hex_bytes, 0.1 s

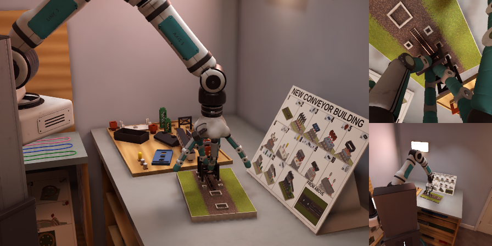R 63 581 1447, -3 100 4, -15 -4 99, 5, tips 0 -10 146, 102 -33 138, 7 8 147, -7 8 147, -102 -33 138. Base. Camera 661, -1 30 95, 100 2 0

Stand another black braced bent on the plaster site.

800800800800800800F268008008008008008008128047F7800800800800800800800800800
